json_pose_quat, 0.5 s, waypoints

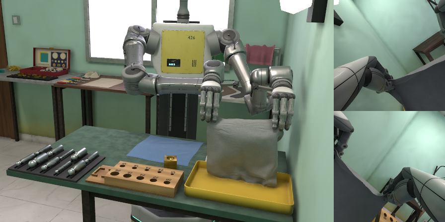R 784 56 993, 50 -12 -86, 83 -20 51, 0, tips 17 43 135, 26 55 136, 6 51 135, -11 51 132. L 848 249 992, 50 -12 -86, -83 20 -52, 0, tips 17 -44 136, 25 -54 136, 6 -52 135, -11 -51 132. Base. Camera 1780 -116 1303, -96 3 -28, 2 100 2
{"right": {"position": [0.784, 0.056, 0.993], "rotation": [0.210, 0.757, 0.597, 0.163], "gripper": 0.000, "thumb": [0.017, 0.043, 0.135], "index": [0.026, 0.055, 0.136], "middle": [0.006, 0.051, 0.135], "ring": [-0.011, 0.051, 0.132]}, "left": {"position": [0.848, 0.249, 0.992], "rotation": [0.164, -0.597, 0.757, -0.211], "gripper": 0.000, "thumb": [0.017, -0.044, 0.136], "index": [0.025, -0.054, 0.136], "middle": [0.006, -0.052, 0.135], "ring": [-0.011, -0.051, 0.132]}, "base": [0.000, 0.000, 0.000]}

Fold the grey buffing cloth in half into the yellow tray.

{"right": {"position": [0.829, 0.040, 0.958], "rotation": [0.228, 0.751, 0.593, 0.178], "thumb": [0.020, 0.063, 0.127], "index": [0.022, 0.042, 0.131], "middle": [0.006, 0.046, 0.133], "ring": [-0.011, 0.052, 0.132]}, "left": {"position": [0.892, 0.234, 0.956], "rotation": [0.180, -0.594, 0.750, -0.226], "thumb": [0.020, -0.065, 0.128], "index": [0.022, -0.043, 0.131], "middle": [0.006, -0.047, 0.133]}}
